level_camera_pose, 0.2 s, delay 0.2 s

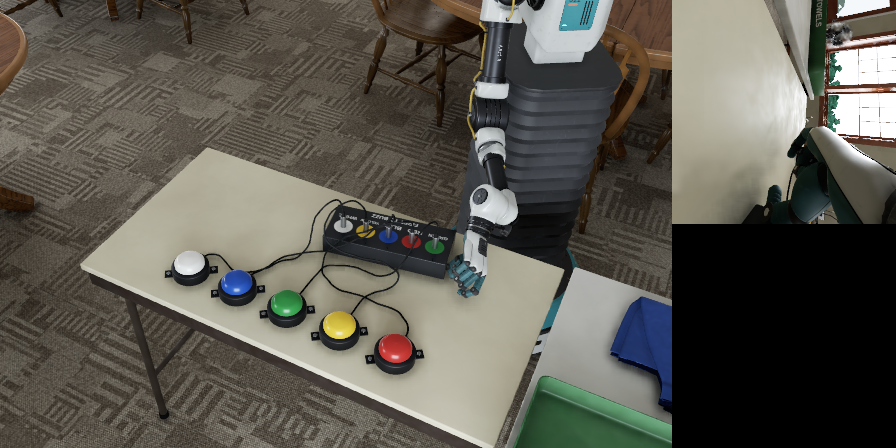R 282 1292 1160, -67 71 -21, 29 -1 -96, 28, tips 23 19 107, 16 78 108, 7 44 74, -10 40 66, -21 39 60. Base. Camera 1315, 0 68 73, 100 0 0
R570823540433571479529499404028t500500500i500500500m500500500r500500500l500500500 B500500500

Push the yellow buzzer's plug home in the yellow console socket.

R555825543432571482525500403033t488493500l500500499 B500500499
